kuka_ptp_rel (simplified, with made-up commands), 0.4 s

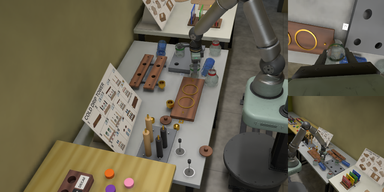R joints 16 21 1 124 -1 34 -29, 434 -103 89, 0 0 -100, 26 -97 0, 58. Torso joints 418. Camera 178 1348 1217, 28 -69 -67, -95 -30 -8

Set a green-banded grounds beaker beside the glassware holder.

PTP_REL {A1 1.07, A2 -3.20, A3 -0.05, A4 -2.47, A5 0.27, A6 5.70, A7 -1.35}
GRIP(48.1)
